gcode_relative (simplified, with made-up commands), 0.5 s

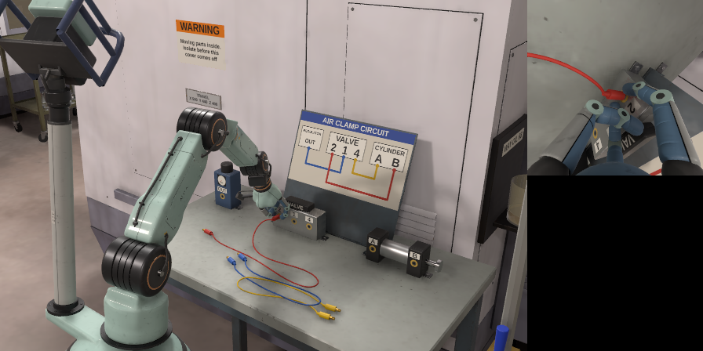R 646 116 53, 43 0 -90, 90 -1 43, 31, tips 0 28 102, 19 10 147, -19 10 146. Base. Camera -734 -939 958, 72 57 -40, 62 -78 -1

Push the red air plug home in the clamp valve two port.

G91 G1 X-16.6 Y-1.1 Z-3.9 A-0.7 B-5.7 C-0.4 S30.4
